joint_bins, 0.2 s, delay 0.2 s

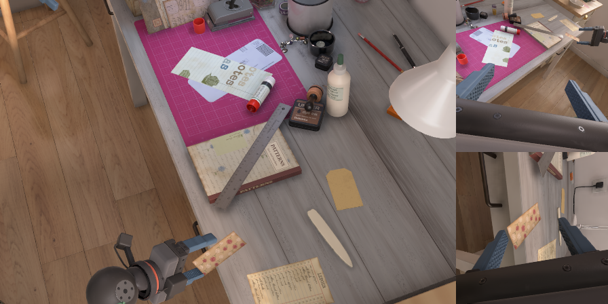R joints 20 56 -36 135 -163 54 -43, 678 -220 27, 84 31 -44, 42 15 90, 79. L joints -5 66 23 127 -74 61 -23, 605 409 228, 51 -72 -46, -80 -60 5, 110. Torso joints 511. Camera 557 -939 1220, 16 61 -77, 94 -34 -7

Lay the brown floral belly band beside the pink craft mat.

128 128 128 128 128 128 128 182 128 128 128 128 128 128 128 255 128
